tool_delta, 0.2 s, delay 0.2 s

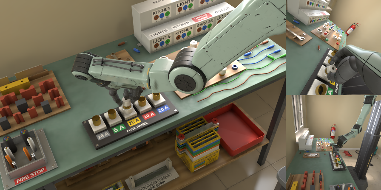R -118 886 848, 0 100 0, 91 0 42, 29, tips 20 31 149, 31 79 150, 9 79 150, -13 52 68. Base. Camera 975, -4 71 70, 100 6 0

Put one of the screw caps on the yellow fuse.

R501500501500500451506t500497500i500503500m499504500r500500500 B500500500
